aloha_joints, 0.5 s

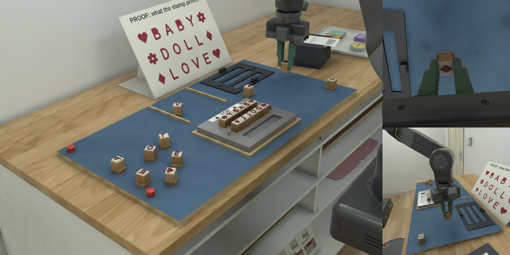R joints 27 44 77 0 59 56, 520 -307 83, 0 0 -100, -99 -12 0, 19. Torso joints 459. Camera -111 864 604, 57 -67 -48, -77 -63 -4
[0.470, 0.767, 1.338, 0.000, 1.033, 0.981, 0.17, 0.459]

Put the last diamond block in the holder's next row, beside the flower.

[0.329, 0.580, 1.596, 0.004, 0.970, 1.190, 0.00, 0.459]
